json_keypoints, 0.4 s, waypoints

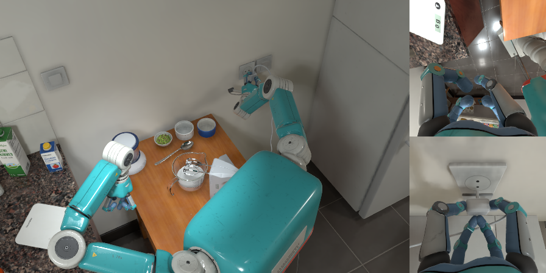R 510 -723 180, 36 -93 1, -66 -25 71, 22, tips 0 -32 122, 33 0 122, 0 3 119, -5 0 120. L 369 228 381, -2 24 -97, 10 -96 -25, 6, tips 0 0 123, 19 0 91, 0 -19 91, -19 0 91. Base. Camera -345 597 1561, 44 -49 -75, -77 -64 -3
{"right": {"points": [466.1, -611.2, 178.8, 523.3, -717.8, 165.0, 495.9, -728.3, 194.4], "thumb": [0.0, -31.7, 121.8], "index": [33.4, 0.0, 122.5], "middle": [0.0, 3.2, 119.2], "ring": [-5.3, 0.0, 120.0]}, "left": {"points": [372.2, 198.4, 497.5, 370.8, 215.0, 377.9, 368.1, 240.4, 384.4], "thumb": [0.0, 0.4, 123.3], "index": [19.3, 0.0, 90.9], "middle": [0.0, -19.4, 90.9], "ring": [-19.2, 0.0, 90.6]}, "base": [0.0, 0.0, 0.000]}

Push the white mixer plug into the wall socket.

{"right": {"points": [465.2, -614.6, 180.0, 518.9, -722.4, 170.6, 501.0, -729.5, 190.0], "thumb": [0.0, -2.4, 107.1], "index": [-9.6, 1.0, 96.5], "middle": [0.0, -27.2, 87.5], "ring": [27.5, 0.0, 86.3]}, "left": {"points": [372.5, 199.4, 496.6, 371.0, 216.1, 377.1, 368.3, 241.3, 383.5], "thumb": [0.0, 0.2, 123.1], "index": [19.2, 0.0, 91.2], "middle": [0.0, -19.1, 91.0], "ring": [-19.3, 0.0, 90.5]}, "base": [0.6, 0.0, -0.001]}
